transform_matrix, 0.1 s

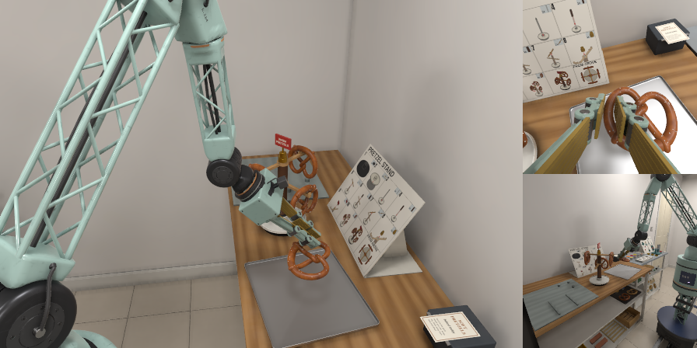R 413 -591 173, -3 -69 -72, -93 28 -23, 19. Base. Camera -471 -340 862, 88 -11 -47, -13 -99 -2
matrix: -0.362 -0.932 -0.028 0.413 -0.667 0.280 -0.690 -0.591 0.651 -0.231 -0.723 0.173; gripper: 0.019
base: 0.000 0.000 0.000

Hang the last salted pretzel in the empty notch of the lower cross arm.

matrix: -0.498 -0.864 -0.073 0.432 -0.579 0.394 -0.714 -0.568 0.646 -0.313 -0.696 0.195; gripper: 0.000
